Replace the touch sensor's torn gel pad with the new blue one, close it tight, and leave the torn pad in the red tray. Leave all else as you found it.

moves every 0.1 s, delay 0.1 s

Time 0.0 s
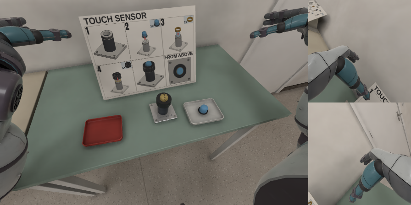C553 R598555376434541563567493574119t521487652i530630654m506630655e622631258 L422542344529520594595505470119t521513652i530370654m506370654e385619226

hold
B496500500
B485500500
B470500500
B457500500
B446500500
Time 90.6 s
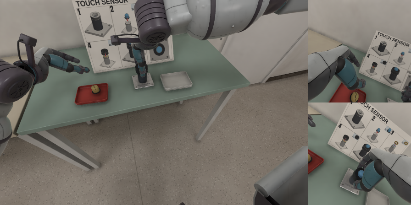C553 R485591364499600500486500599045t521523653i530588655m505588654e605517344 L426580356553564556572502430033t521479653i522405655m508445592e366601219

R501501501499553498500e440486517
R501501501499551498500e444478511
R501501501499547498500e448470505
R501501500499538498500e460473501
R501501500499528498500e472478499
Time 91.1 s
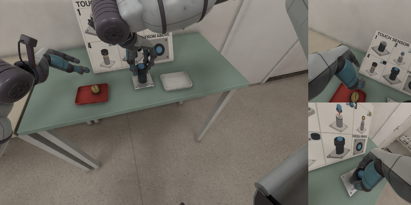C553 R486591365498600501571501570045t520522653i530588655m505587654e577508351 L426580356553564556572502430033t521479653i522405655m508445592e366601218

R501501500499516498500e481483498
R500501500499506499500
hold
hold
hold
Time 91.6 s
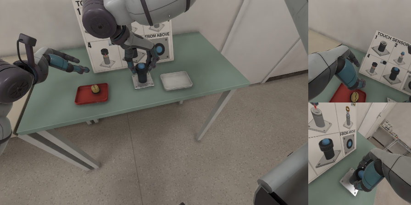C553 R486591365500600501588500548045t520523653i530588655m505588654e569501350 L426579356553564556572502430033t521479653i522405655m508445592e366601219

R500500500500499500500t502516498i500491498m501496499
R500500500500497500500t501507499i500496499m500498499
R500500500500497500500t500499500i499500500m499500500
R500500500500498500500i500501500m500501500
R500500500500496500500t499499500
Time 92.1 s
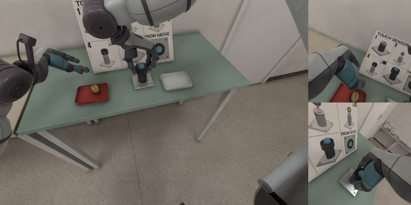C553 R486591365500600500586500551047t520522653i530589655m505588654e570501350 L426579356553564556572502430033t521479653i522405655m508445592e366601219

R500500500500493500500i500501500m501501500
R500500500500486500500t500498500i500502500m500502500
R500500500500477500500t500495500i500507500m500508500
R499500500500465500500t501492500i500510500m500512500e526494494
R499500499500455500500t501495500m501509500
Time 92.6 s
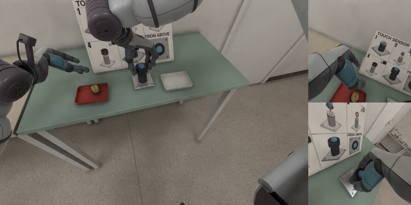C553 R486591365500600500573500568053t520519653i530592655m505592655e574500350 L426579356553564556572502430033t521479653i522405655m508445592e366601218

R499499498501449501500t501498500e555515491
R500500498501446501500t501501500
R501500499500445501500
R500499499500446501500m500499500e562514478
R500499499500451502500
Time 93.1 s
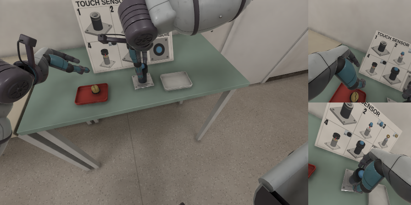C553 R485591364502600500491500600066t521514653i530600655m506601655e599506344 L426580356553564556572502430033t521479653i522405655m508445592e365601218

R500499499500456502500e542513481
R501499499500460502500
R501500499499464502500e522506488
R501500500499467501500
R500499500499469501500
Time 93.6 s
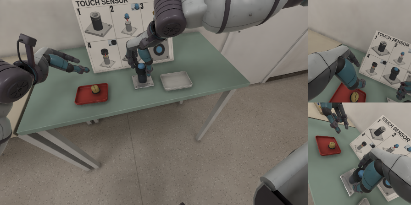C553 R485591363502600501422501563065t522515653i530600655m506601655e618511335 L426580356553564556572502430033t521479653i522405655m508445592e366601218

R500500500499470501500
R501500501499471501500e505521501
R501500501499471501500e503531504
R501501501499471501500e498532506 Le499500500
R500500501499468500500
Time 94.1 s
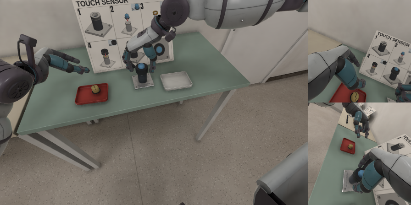C553 R486591363501600501401501512065t522515653i530600655m506601655e621518335 L426580356553564556572502430033t521479653i522405655m508445592e366601218

R501500500499465500500
R500500500499463500500
R501501500499458499500
R501500500499452498500e458507522
R500500500499447498500e451503523
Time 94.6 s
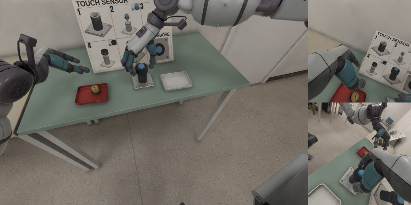C553 R486591363499600501414500448065t522515653i530600655m506600655e612527341 L426580356553564556572502430033t521479653i522405655m508445592e365601218

R499499500499445499500e447502522
R499500500500444498500e444500520
R500500501500444498500e443491517
R500499501500444497500e447488513
R500499501501444497500e453486509
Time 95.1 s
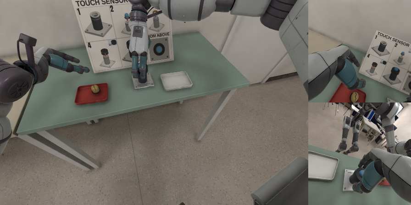C553 R487591363498600501497500400065t522515653i530600655m506600655e587527351 L426580356553564556572502430033t521479653i522405655m508445592e365601218

R498500500501447498500e457472505
R498499501501452498500e463461501
R499498500501461498500e472461498 Le500500500
R500498500501471498500
R501499500501483498500e491490499
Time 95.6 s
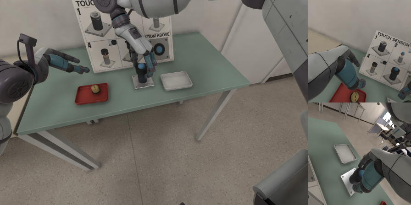C553 R487591364499600500576501436065t522515653i530600655m506600655e568513353 L426580356553564556572502430033t521479653i522405655m508445592e366601218

R500500500501493499500
hold
R500500500
hold
hold
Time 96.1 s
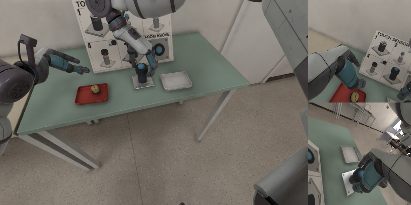C553 R487591364500600501586500448065t522515653i530600655m506600655e566511353 L426580356553564556572502430033t521479653i522405655m508445592e366601218

R500500500500502500500t500501500i500499500m500499500
R500500500500503500500t500504500i500496500m500495500
R500500500500503500500t500508500i500492500m500492500
R500500500500503500500t500510500i500490500m500490500
R500500500500504500500t500511500i500489500m500490500
